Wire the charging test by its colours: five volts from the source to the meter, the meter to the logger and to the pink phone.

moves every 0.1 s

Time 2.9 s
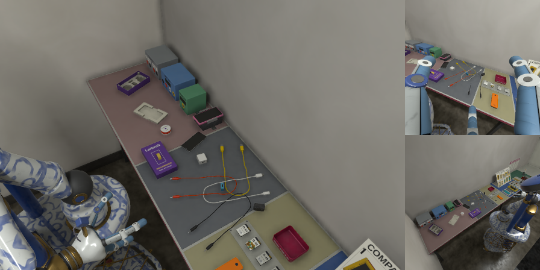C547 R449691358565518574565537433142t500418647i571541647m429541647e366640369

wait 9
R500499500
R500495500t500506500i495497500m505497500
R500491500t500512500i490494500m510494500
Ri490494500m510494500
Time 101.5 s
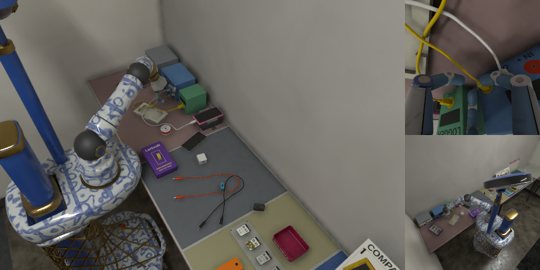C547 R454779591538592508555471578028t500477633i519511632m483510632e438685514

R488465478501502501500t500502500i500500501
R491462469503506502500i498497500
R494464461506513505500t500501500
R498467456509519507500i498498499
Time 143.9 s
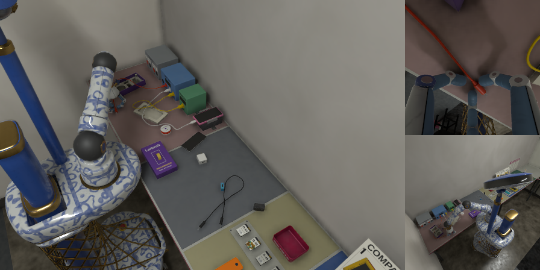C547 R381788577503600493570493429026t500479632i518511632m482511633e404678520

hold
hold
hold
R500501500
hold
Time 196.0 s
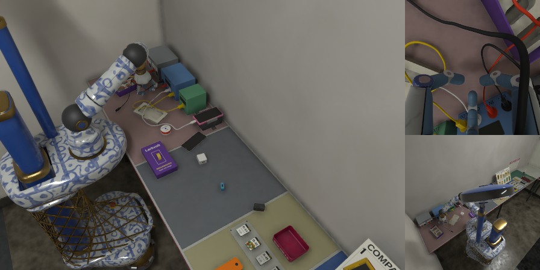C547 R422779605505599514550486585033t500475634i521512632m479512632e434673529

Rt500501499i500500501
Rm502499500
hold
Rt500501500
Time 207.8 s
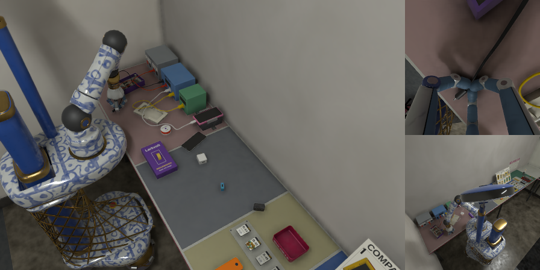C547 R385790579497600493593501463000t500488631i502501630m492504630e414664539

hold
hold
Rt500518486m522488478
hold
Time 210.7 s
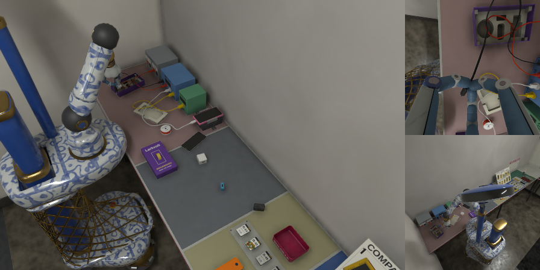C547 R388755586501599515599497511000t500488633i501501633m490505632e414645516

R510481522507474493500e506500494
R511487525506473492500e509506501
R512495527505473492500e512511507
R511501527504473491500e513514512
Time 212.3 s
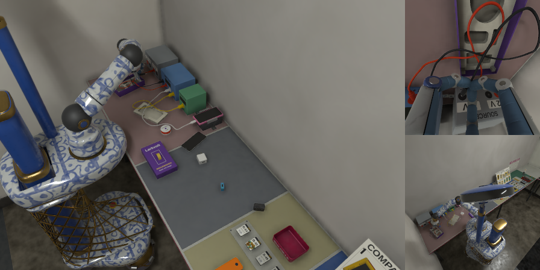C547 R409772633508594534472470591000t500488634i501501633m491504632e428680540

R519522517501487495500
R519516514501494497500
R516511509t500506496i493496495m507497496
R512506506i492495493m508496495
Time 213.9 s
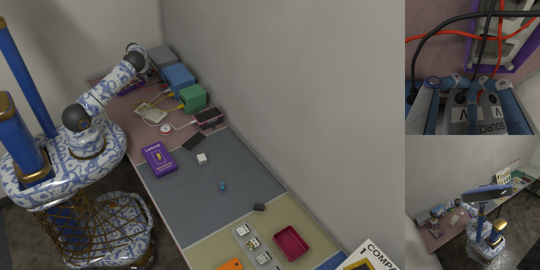C547 R418779640510593536463470588000t500488634i501501634m491504633e429690544

R506502505503501496500
R505501504502501497500m514493489
R503500503
R504500502
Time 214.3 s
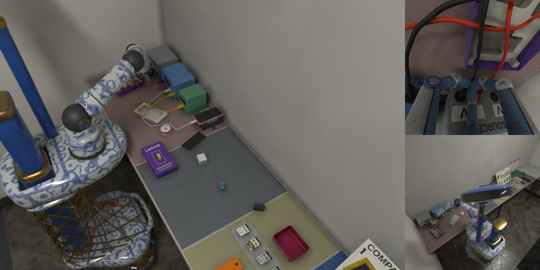C547 R420780641513591538462469587000t500488634i501501634m491504633e428690544

R504500502
R504500502
R503500502
hold
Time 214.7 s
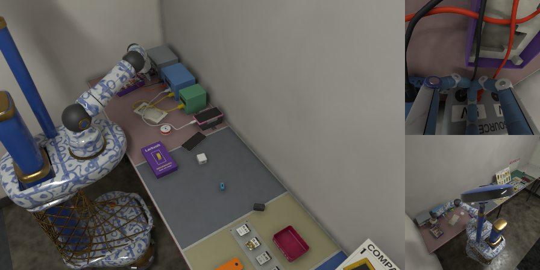C547 R421780642513592538462469587000t500488634i501501634m491504633e428691545

Rt500513490i484490484m515492487
Rt500515488i482489481m518490484
Rt500517487i480488478m520489482
R502499500501500499500t500518485i478487475m522488479
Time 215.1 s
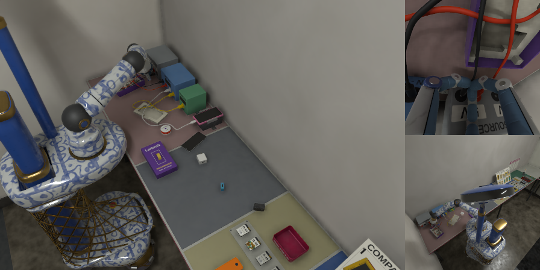C547 R421780642513591538462469587000t500489633i501501633m492504633e428691545

R504499501503499495500t500519485i478486474m522488478
R506499502505499491500i477486473
R508499504505499490500t500519484m523487477
R509499506505499491500m523487476e496497502
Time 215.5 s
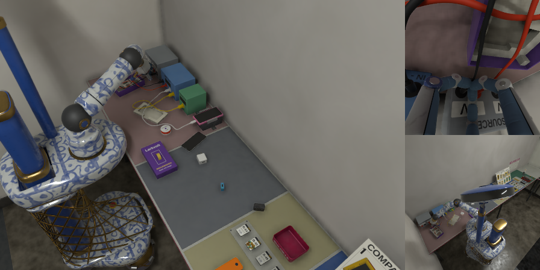C547 R422780643523587544457468585000t500489633i501501633m492504632e425688545

R513499506t500517486i479487476m521488480
R515499506t500518486i478487476m521488479
R515499506t500516488i480488479m519489482
Rt500514490i482489483m517491485
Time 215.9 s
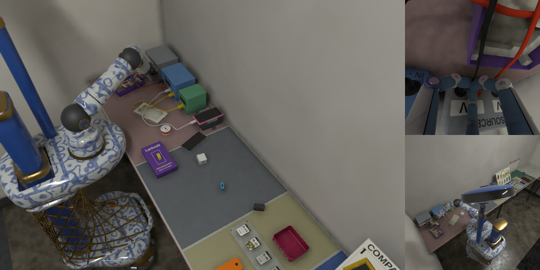C547 R422780644524586546456468584000t500489633i501501633m492504632e425688546

Rt500512492i485491487m514492489
Rt500509494i488493490m510494492
Rt500508495i490494492m509495493
Rt500509495i489494491
Rt500510494m510495492
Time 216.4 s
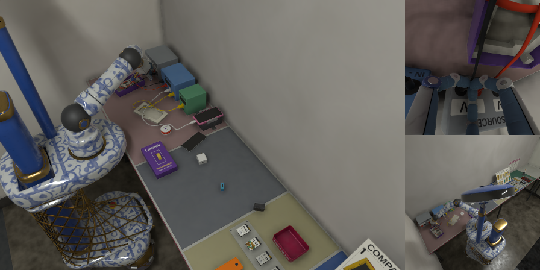C547 R423779644525585546456468584001t500487634i504501633m493504632e425688546

Rt500511493i486493490m510494492
R512500504t500512492i484493489
Rt500513492i484492488m510493491
Ri483492488m511493491
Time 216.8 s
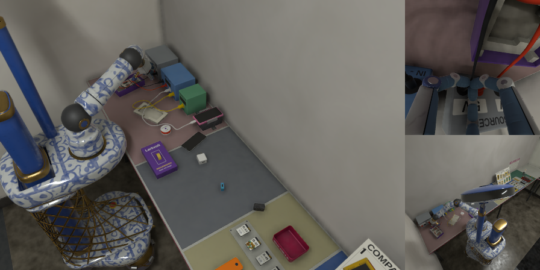C547 R424780644525585546457468584001t500486634i504501633m494504632e425688546

Rt500514491i482492487m512493490
R509500504
R510501504t500515490i481491485m513492489
R511501504
R512502505t500516489i480490483m514491487
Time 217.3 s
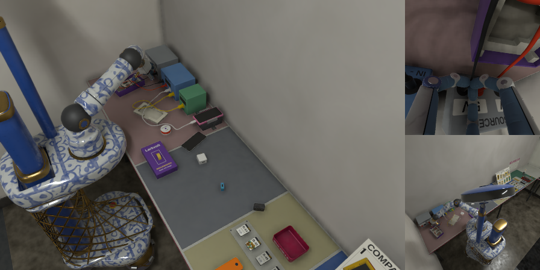C547 R425780644525585546456468584001t500486634i505501633m494504632e425688546

R512502505
Rt500517488i479490482m515491486
hold
Rt500518488i478489481m516490485
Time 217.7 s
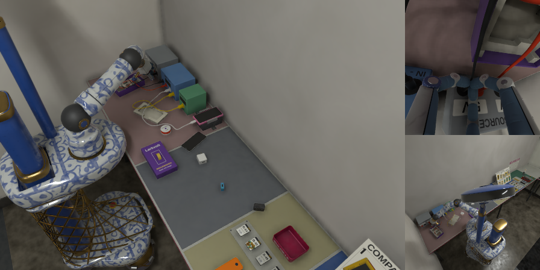C547 R425780644525585546457468584001t500487634i505501633m494504632e425689546

Rt500518487i477489480m516490484
hold
Rt500519486i476488478m517489482
R509501504t500517488i479490481m515490485
R504500502t500505494i494498492m502498493
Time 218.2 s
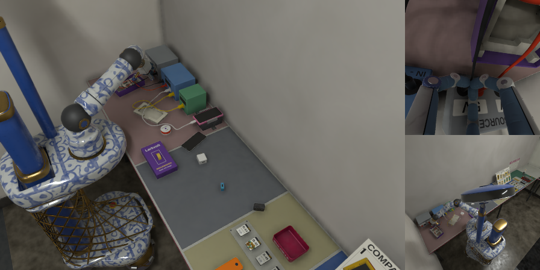C547 R425780644525585546457468584001t500487634i505501633m494504632e425688546

R501500500t500489499i514510499m485507500
Rt500482499i522515500m478511501
Rt500479501i525516501m480511503
Rt500488501i517510501m481510503
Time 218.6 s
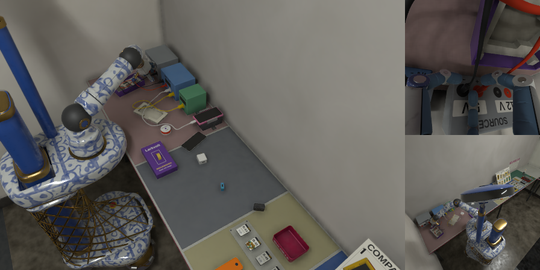C547 R424780644526585546456468584033t500471633i521512632m483511631e425688546

R501493500t500496501i507504501m483508502
R495483497t500501500i503501501m484506501
R487474492499500502500m486505501
R479470488497500504500i499500500m490503501
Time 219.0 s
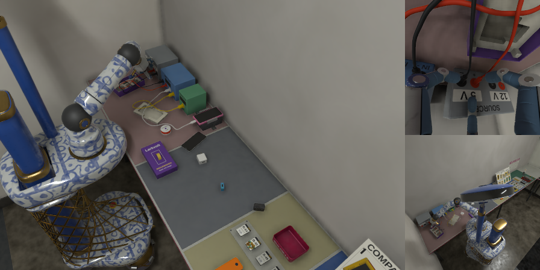C547 R420772641525585546456468584054t500468633i529516633m466519632e424682544

R473470485495499507500m501499501
R470470483494499509500m506497500e504484487
R470473483493499511500i499499500m507497500
R473477485493498510500m505498500
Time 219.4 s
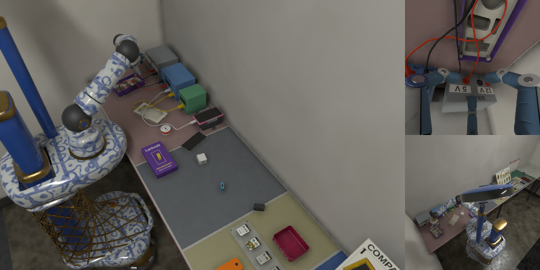C547 R409761635514591540459469586050t500468633i528517633m469517633e425674539

R478481488494498508500
R483485490496499505500
R488490493498500503500
R494495497
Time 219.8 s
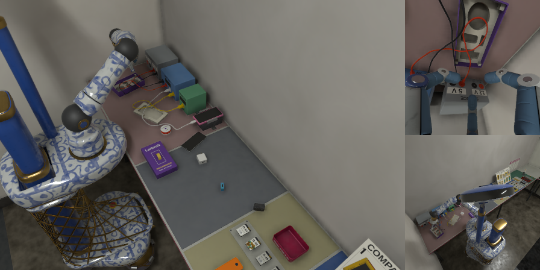C547 R400755630506594535460471587048t500468633i527516632m472516633e425671536

R498498499
hold
hold
hold
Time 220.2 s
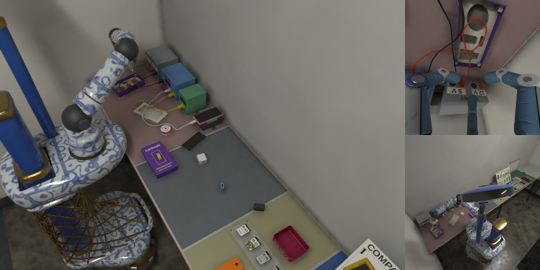C547 R400755630506594534460471587048t500468633i527516632m472516633e425671536

hold
hold
hold
hold
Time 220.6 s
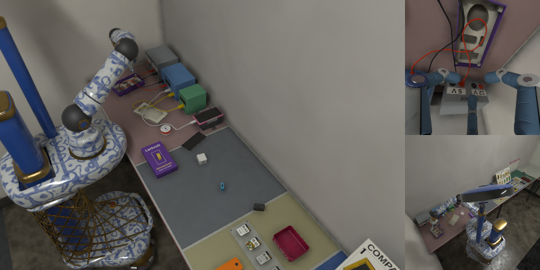C547 R400755630506594534460471587048t500468633i527516632m472516633e425671536

done
